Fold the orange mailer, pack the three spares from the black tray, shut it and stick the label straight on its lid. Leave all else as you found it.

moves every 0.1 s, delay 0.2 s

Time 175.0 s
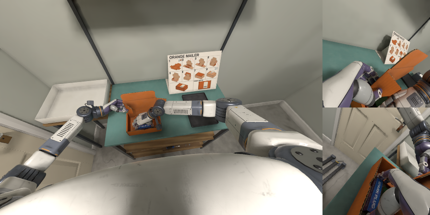C557 R470669320497600500401497484096t516488623i521605624m504607625r487606621l472604603e571599311 L444643339592537488490492401019t515466622i521433625m504432624r488434622l472431609e382606243 E491557

Rm501488502
Rm501488502
hold
hold
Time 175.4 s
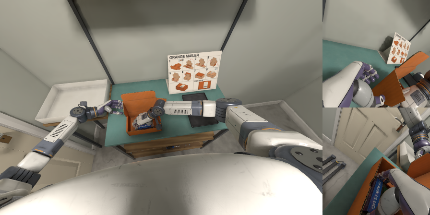C557 R470670320497600500401497484096t515488623i521605624m504606625r487606621l472604603e571599311 L437643338592537488490492401042t515482624i521424625m504425625r488424621l472422609e380604242 E491557

Rm500487503
L500501502
L499501503
hold
Rm501487502
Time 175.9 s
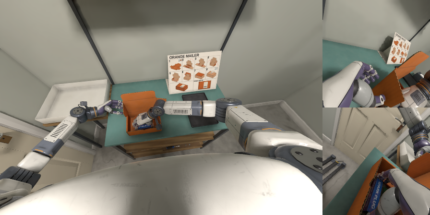C557 R470670320497600500401497484096t515489623i521605624m504606625r487606621l472604603e571599311 L437643338592537488490492401041t515481625i521425625m504425625r488424621l472422609e380604242 E491557

hold
Rm501486502
R504510499i500499500 L498502499500501501500t500492500i500506500m500506500r500506500l500506500
R504504499 L488507486502503506500t500487500i500512500m500512500r500512500l500512500
R504496500m501485502 L477512471505506512500t500494500i500509500m500509500r500509500l500509500
